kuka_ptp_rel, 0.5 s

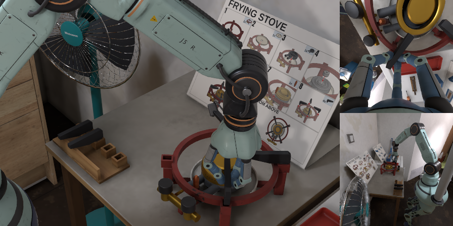R joints 28 27 94 5 55 -2, 445 -235 141, -4 4 -100, 88 -48 -5, 6, tips 0 -15 146, 5 7 144, -6 7 143. Torso joints 287. Base. Camera 4 -892 909, 34 72 -61, 90 -43 -1

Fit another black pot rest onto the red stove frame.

PTP_REL {A1 -0.30, A2 0.89, A3 0.30, A4 0.05, A5 -1.19, A6 0.17}
GRIP(8.7)
